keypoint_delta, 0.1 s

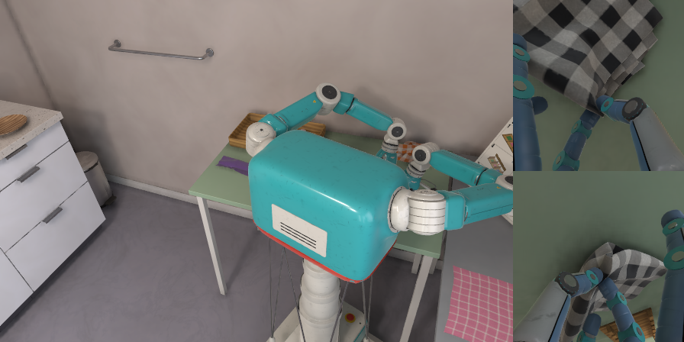R 439 1036 1074, -31 95 1, -95 -31 -1, 0, tips 0 -4 124, 76 0 122, 0 9 123, -77 0 121. L 397 1033 1187, -23 95 -20, -95 -27 -18, 0, tips 0 6 123, 82 0 119, 0 -7 122, -75 0 122. Base. Camera 1095, -6 62 78, 100 9 0

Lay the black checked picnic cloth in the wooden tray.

R508513503499501498491497498t500533469i500500500m500458454r500500500 L508513503497498500497499500t500469471i499500501m500539457r500500500 B500500500
